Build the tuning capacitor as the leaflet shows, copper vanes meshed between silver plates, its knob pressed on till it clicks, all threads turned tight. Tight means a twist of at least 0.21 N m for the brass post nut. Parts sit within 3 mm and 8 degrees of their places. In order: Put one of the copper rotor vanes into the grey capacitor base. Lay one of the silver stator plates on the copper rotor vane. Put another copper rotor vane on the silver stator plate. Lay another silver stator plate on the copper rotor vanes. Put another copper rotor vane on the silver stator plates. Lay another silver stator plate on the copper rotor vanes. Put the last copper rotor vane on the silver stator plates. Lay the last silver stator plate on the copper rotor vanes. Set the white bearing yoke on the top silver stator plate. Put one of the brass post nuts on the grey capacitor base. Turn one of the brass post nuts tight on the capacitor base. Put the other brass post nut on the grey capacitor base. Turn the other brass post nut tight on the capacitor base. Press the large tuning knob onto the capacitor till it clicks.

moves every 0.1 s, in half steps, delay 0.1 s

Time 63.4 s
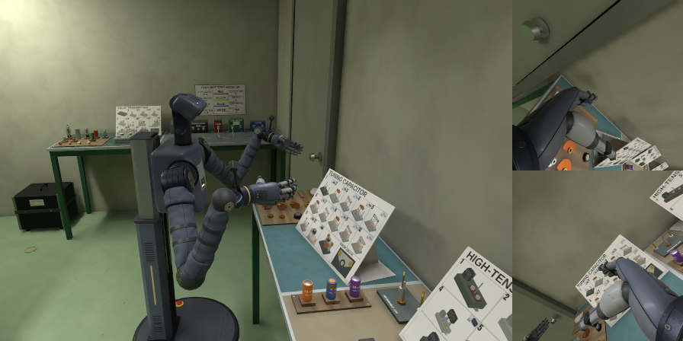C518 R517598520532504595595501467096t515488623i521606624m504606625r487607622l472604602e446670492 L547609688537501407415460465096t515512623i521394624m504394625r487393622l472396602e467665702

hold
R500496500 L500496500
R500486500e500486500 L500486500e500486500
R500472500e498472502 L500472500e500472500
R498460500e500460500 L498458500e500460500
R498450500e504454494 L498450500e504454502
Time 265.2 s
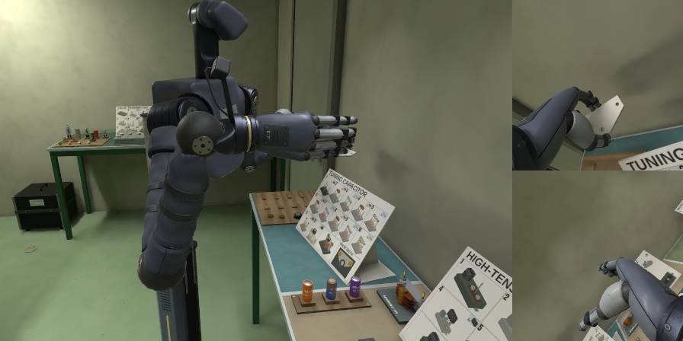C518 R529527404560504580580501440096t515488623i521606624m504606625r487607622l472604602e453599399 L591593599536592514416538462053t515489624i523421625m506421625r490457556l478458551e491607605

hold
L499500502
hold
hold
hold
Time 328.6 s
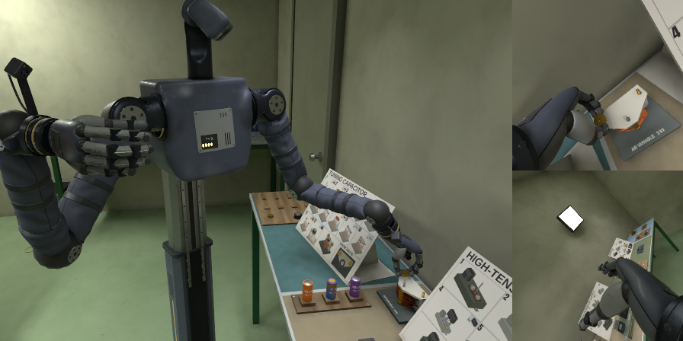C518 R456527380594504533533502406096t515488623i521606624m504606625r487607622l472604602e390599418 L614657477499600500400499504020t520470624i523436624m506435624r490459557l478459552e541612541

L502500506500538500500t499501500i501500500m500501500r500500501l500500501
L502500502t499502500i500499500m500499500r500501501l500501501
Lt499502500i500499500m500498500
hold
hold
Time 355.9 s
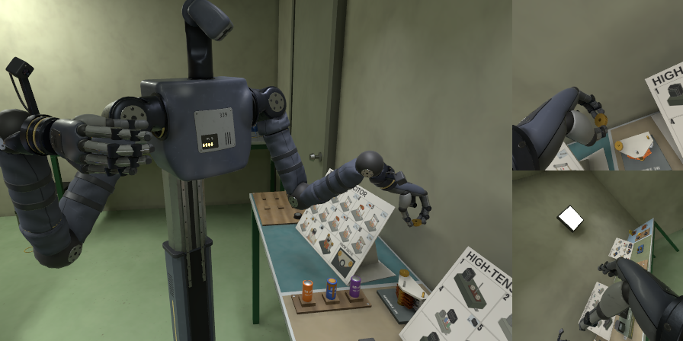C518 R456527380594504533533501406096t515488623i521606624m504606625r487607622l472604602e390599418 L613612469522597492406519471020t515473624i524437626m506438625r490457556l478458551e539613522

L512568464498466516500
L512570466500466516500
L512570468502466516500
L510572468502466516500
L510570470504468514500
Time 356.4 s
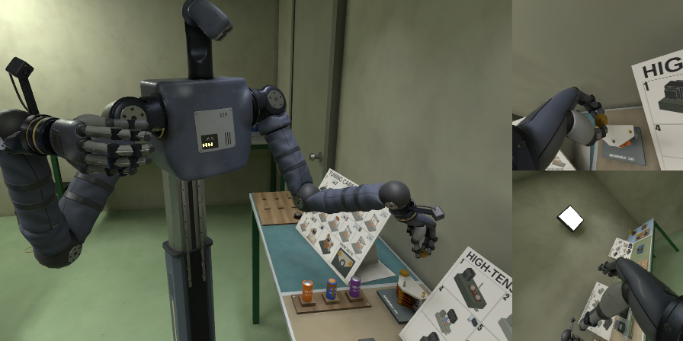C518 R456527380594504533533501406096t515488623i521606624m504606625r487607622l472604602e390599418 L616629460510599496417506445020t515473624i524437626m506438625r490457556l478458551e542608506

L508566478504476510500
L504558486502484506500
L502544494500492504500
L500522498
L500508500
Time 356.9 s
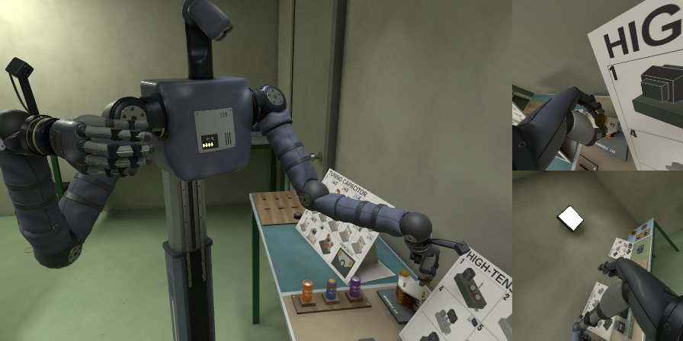C518 R456527380594504533533502406096t515488623i521606624m504606625r487607622l472604602e390599418 L617646454500600500431501427020t515473624i524437626m506438625r490457556l478458551e544601495

hold
hold
hold
L512496520
L522492542
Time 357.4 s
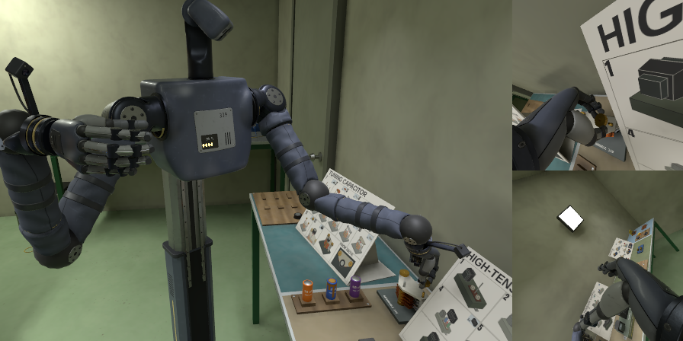C518 R456527380594504533533502406096t515488623i521606624m504606625r487607622l472604602e390599418 L618648454500600500431500427020t515473624i524437626m506438625r490457556l478458551e544601495

L528492556
L530492558
L526494552
L520496540
L512500522
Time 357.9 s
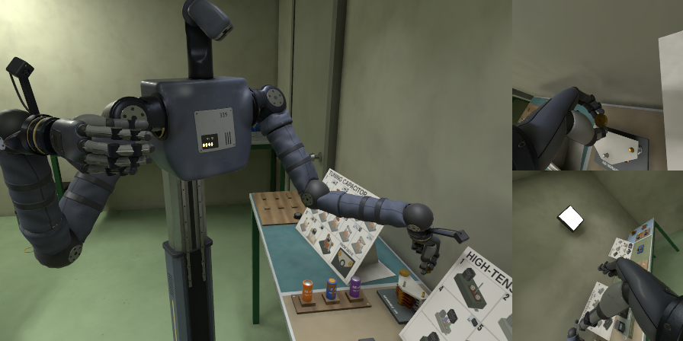C518 R456527381594504533533501406096t515488623i521606624m504606625r487607622l472604602e390599418 L625647468500600500431500427020t515473624i524437626m506438625r490457556l478458551e547604503

L504502508
L500504500
hold
hold
hold
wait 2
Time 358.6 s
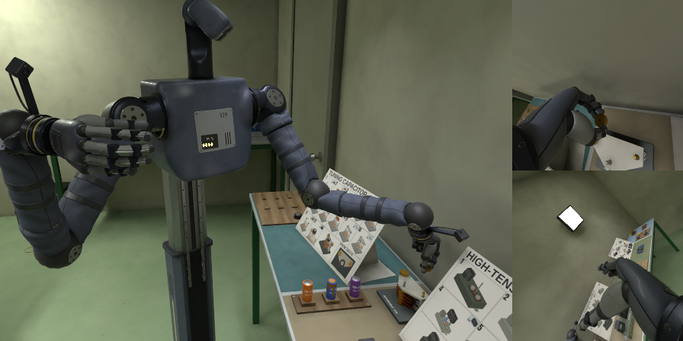C518 R456527380594504533533501406096t515488623i521606624m504606625r487607622l472604602e390599418 L626647470500600500431500427020t515473624i524437626m506438625r490457556l478458551e547604505

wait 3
L492500484500508500500
L482502468500518500500
L474504454500526500500
L472504448500530500500e492506500
L476502448500528500500e500502504
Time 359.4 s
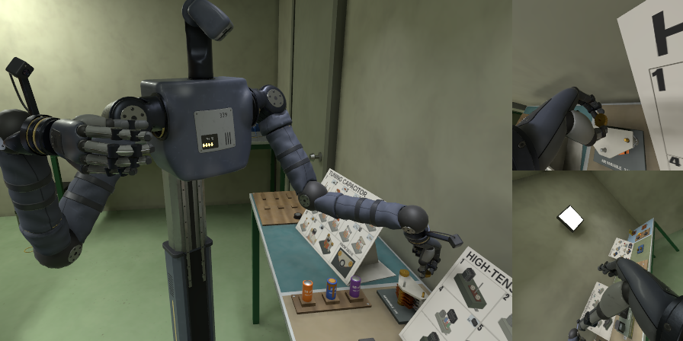C518 R456527380594504533533501406096t515488623i521606624m504606625r487607622l472604602e390599418 L622648462500600500422500438020t515473624i524437626m506438625r490457556l478458551e545605504

L480502458500524502500e508500508
L486502472500516502500e510498508
L494500486500508500500e508498508
L498500494498504500500
hold
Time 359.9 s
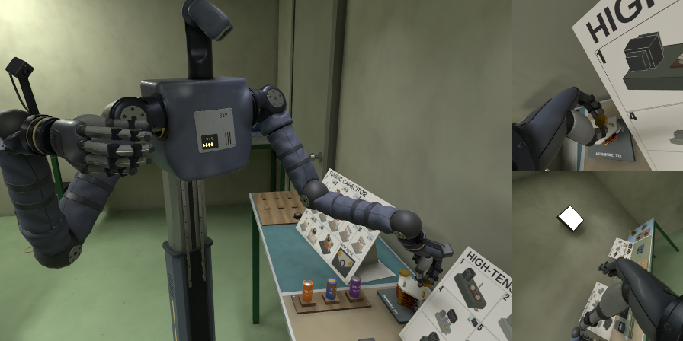C518 R456527380594504533533501406096t515488623i521606624m504606625r487607622l472604602e390599418 L618648454500600501413500451020t515473624i524437626m506438625r490457556l478458551e546605506

hold
hold
L498508496
L496516494
L496520494500500498500
L498520496e506498504
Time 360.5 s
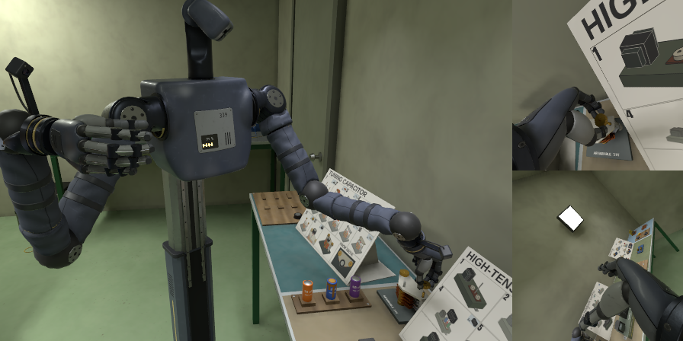C518 R456527380594504533533501406096t515488623i521606624m504606625r487607622l472604602e390599418 L618650453499600500412499452020t515473624i524437626m506438625r490457556l478458551e546605505

L498520498e512496506
L500518500e510496506
L500516500e506498502
L500514500
hold
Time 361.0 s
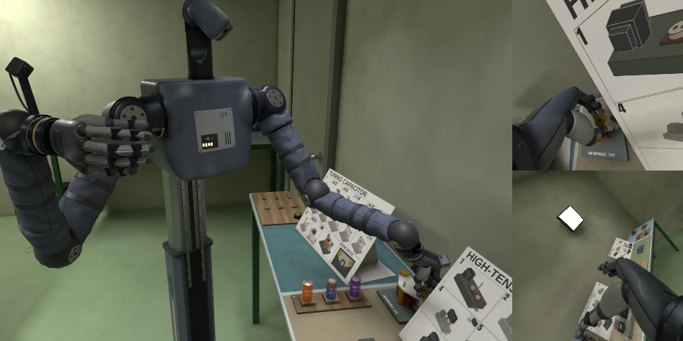C518 R456527380594504533533501406096t515488623i521606624m504606625r487607622l472604602e390599418 L617655453500600500412500452020t515473624i524437626m506438625r490457556l478458551e548605507

hold
L500500500500538500500
L500500498500576500500
L500500500500590500500t503486497i499507498m499506498
L500500500500590502500
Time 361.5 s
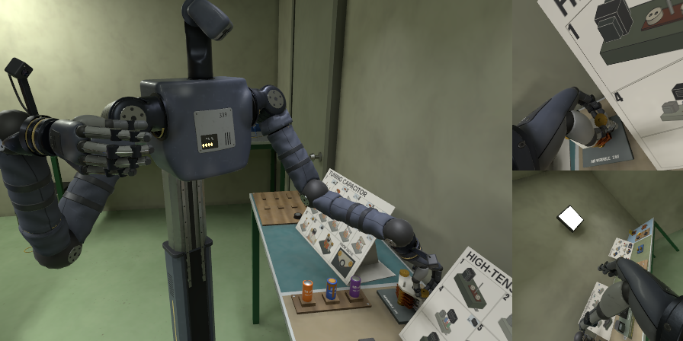C518 R456527380594504533533502406096t515488623i521606624m504606625r487607622l472604602e390599418 L618656453500600500403500477020t515472624i524437626m506438625r490457556l478458551e548607515

L500500500500592502500e534490588
L500500498500592500500
L498500498498590500500t500487496
L500500498498584500500t499490497i499506498m500504498
L500500500498554500500t500497499i500502499m500501499
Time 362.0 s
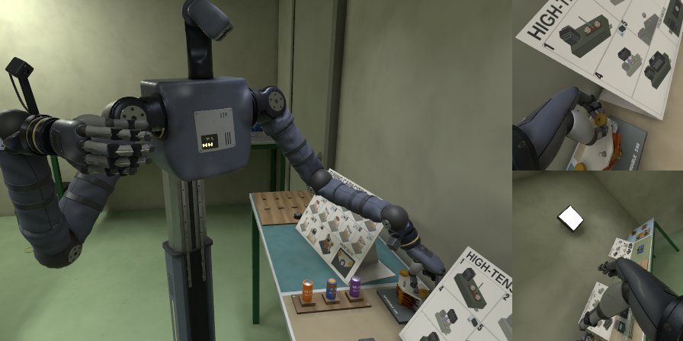C518 R456527380594504533533501406096t515488623i521606624m504606625r487607622l472604602e390599418 L618656452500600501419500558020t517472624i524437626m505438625r490457556l478458551e557604536

L500498500500514502500t500501500i500499500m500499500
L498500498500460502500t500502500i500498500m500498500
L498500498500416500500t500503500i500497500m500497500
L498500500500396500500t501503500i500496500m500496500
L500498502500390500500m500497500e451526410
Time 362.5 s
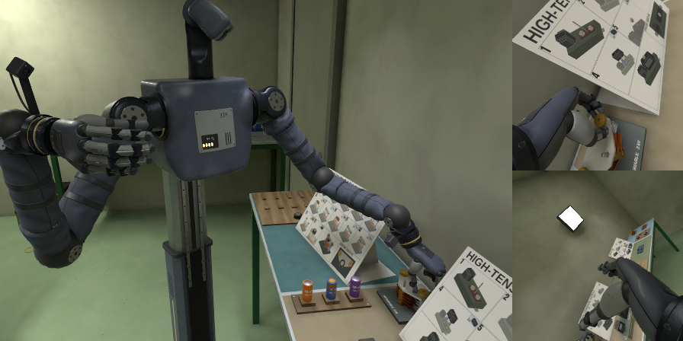C518 R456527380594504533533501406096t515488623i521606624m504606625r487607622l472604602e390599418 L617656452500600500415500553025t517475624i525435626m505435625r490457556l478458551e556604535

L502500500502386498500t500499500i500496500m500497500r500500501l500500501
L502500500502386498500t498496500i499504500m501502500r500503510l501503508e477488386
L498500500502388500500t498495500e503466390
L500498502502392498500t498498500i499502500m501500500
L500496502502428498500t500495499i499502499m500501499
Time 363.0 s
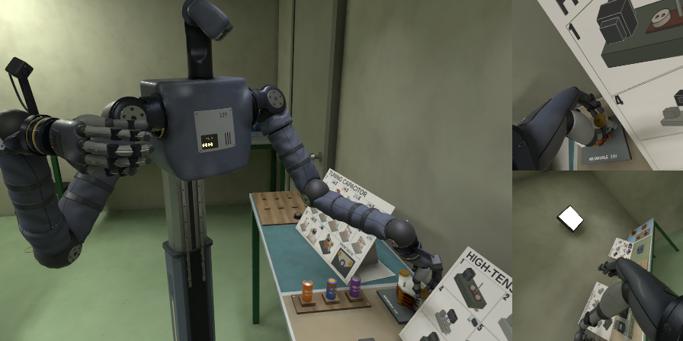C518 R456527380594504533533502406096t515488623i521606624m504606625r487607622l472604602e390599418 L617656452499600499411499455025t516474624i524435626m506434625r490460564l479461558e549605508

L498498500502476500500t501489497i499504498m500504498r500499498l500499498
L500500502502534500500t501485496i499507498m500507498r500500497l501500497
L500500502500582500500r500500497l501499497
L500498502500606500500r500500497l501499497
L500498502500612500500r500500497
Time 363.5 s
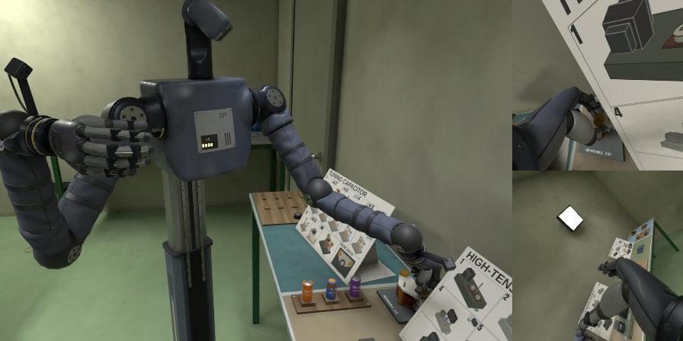C518 R456527380594504533533502406096t515488623i521606624m504606625r487607622l472604602e390599418 L617656452500600500412500453021t516471624i523437625m506435624r490460563l479461556e549604507

L502500502500612500500r500500497l500500498
L502500502500612500500r500499497l500500498
L500500502498612500500e557464594
L502500502498606500500t499490498i500504499m500504499l500500499
L502498502498570500500t500496499i500502499m500502499r500501500
